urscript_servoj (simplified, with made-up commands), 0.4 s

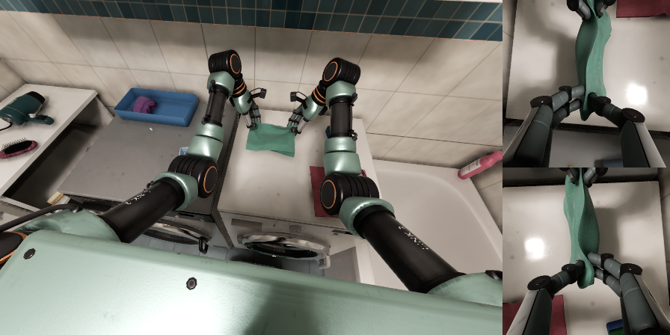R joints 48 -10 68 15 -110 13, 633 -68 985, 4 37 -93, 100 -1 4, 3, tips 0 -9 143, 12 10 146, -12 12 145. L joints 47 -10 69 16 -110 14, 633 71 986, 5 -37 -93, -100 -3 -5, 4, tips 0 10 144, 12 -10 146, -12 -13 145. Torso joints 735. Base. Head 9 57. Camera 124 10 1482, 53 8 -84, 15 -99 0
right: servoj([0.8308, -0.1783, 1.1873, 0.2666, -1.9163, 0.2317])
right: rq_move(248)
right: set_thumb([0.000, -0.009, 0.143])
right: set_index([0.012, 0.010, 0.146])
right: set_middle([-0.012, 0.012, 0.145])
left: servoj([0.8219, -0.1726, 1.2085, 0.2719, -1.9181, 0.2463])
left: rq_move(247)
left: set_thumb([0.000, 0.010, 0.144])
left: set_index([0.012, -0.010, 0.146])
left: set_middle([-0.012, -0.013, 0.145])
set_torso([0.735])
set_base([0.000, 0.000, 0.0000])
set_head([0.1493, 1.0005])

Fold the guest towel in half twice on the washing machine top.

right: servoj([0.8058, -0.1806, 1.2348, 0.2529, -1.9083, 0.2177])
right: rq_move(255)
right: set_thumb([0.000, 0.012, 0.131])
right: set_index([0.012, -0.010, 0.136])
right: set_middle([-0.012, -0.004, 0.137])
left: servoj([0.8017, -0.1720, 1.2449, 0.2632, -1.9145, 0.2309])
left: rq_move(255)
left: set_thumb([0.000, -0.014, 0.130])
left: set_index([0.012, 0.009, 0.136])
left: set_middle([-0.012, 0.005, 0.137])
set_head([0.1472, 1.0000])
